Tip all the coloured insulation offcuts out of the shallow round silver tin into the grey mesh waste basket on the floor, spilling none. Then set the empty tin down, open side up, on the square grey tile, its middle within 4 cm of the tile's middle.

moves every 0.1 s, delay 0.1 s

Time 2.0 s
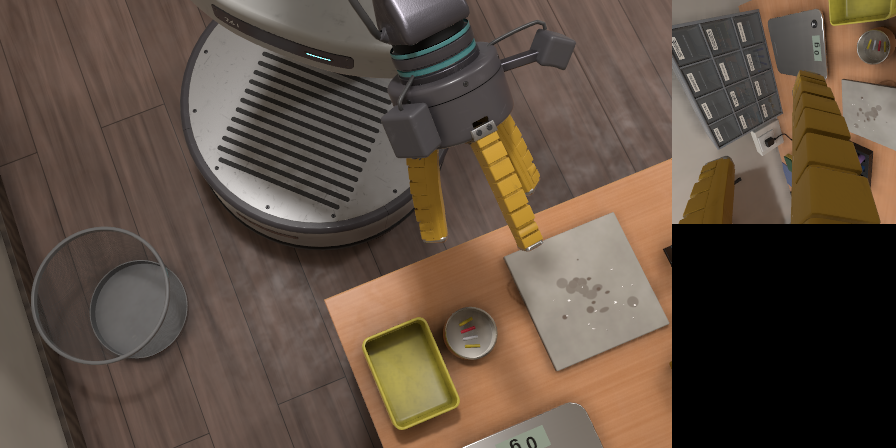C578 R529655281538559429472581552081e485569363

R499514500e500515501
R499519500e500519500
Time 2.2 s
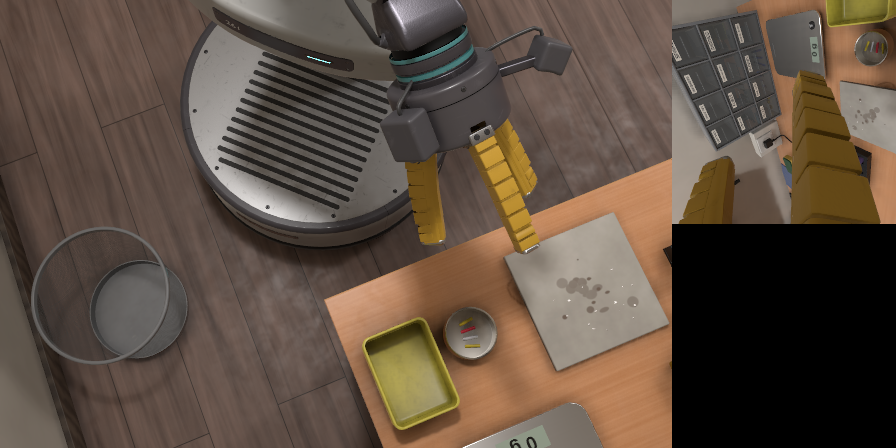C578 R529657281538559429472581552081e485570362

R499524500e501522497
R498525500e502522496
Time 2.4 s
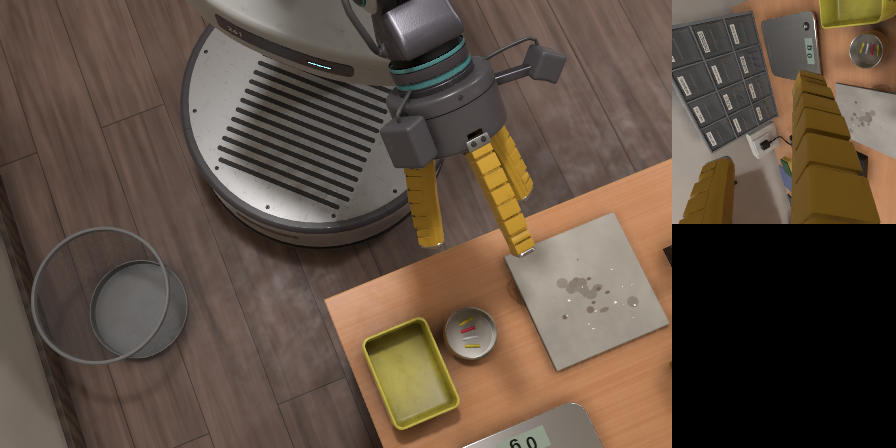C578 R529662281538559429472581552081e485575362

R498523500e501521498
R499520500e500521500
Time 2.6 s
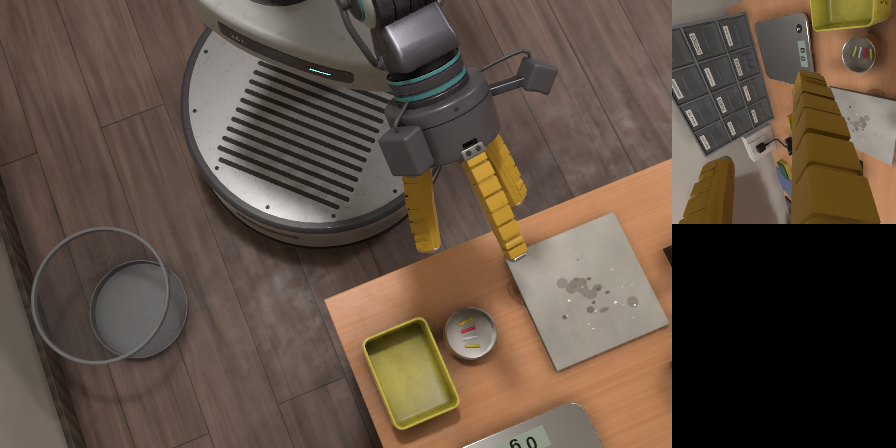C578 R529668281538559429472581552081e485579361

R499520500e500521500
R499520500e500521500
